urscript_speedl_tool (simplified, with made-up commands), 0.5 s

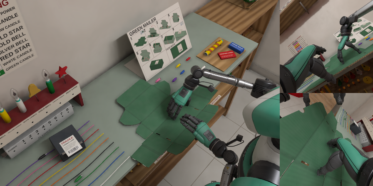R 207 1116 822, -1 100 1, -68 0 -73, 96, tips 14 -12 123, 20 107 123, 4 106 125, -13 107 122, -28 104 102. L 227 1026 663, -47 67 57, 43 75 -51, 96, tips 15 15 122, 21 -106 124, 4 -106 125, -13 -107 122, -28 -104 102. Base. Camera 1142, 0 76 64, 100 0 0

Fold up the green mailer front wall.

right: speedl(in_tool([0.000, -0.001, 0.019, 0.00, 0.00, 0.00]), a=5)
right: rq_move(0)
right: set_thumb([0.000, 0.000, 0.000])
right: set_index([0.000, 0.000, 0.000])
right: set_middle([0.000, 0.000, 0.000])
right: set_ring([0.000, 0.000, 0.000])
right: set_little([0.000, 0.000, 0.000])
left: speedl(in_tool([0.003, 0.085, 0.051, 0.00, 0.00, 0.00]), a=5)
left: rq_move(8)
left: set_thumb([0.000, -0.004, 0.001])
left: set_index([0.000, 0.000, 0.000])
left: set_middle([0.000, 0.000, 0.000])
left: set_ring([0.000, 0.000, 0.000])
left: set_little([0.000, 0.000, 0.000])
set_base([0.000, 0.000, 0.000])
